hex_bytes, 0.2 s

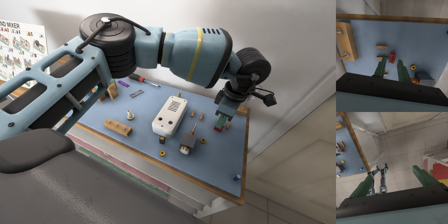R 445 130 47, -1 100 0, 91 0 -42, 110. L 191 366 284, 0 100 0, -59 0 -81, 30. Base. Head 25 48. Camera 427, 0 74 67, 100 0 0

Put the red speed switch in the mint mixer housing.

8008008008008008000007FC80E89E800800800B9C800800800800800
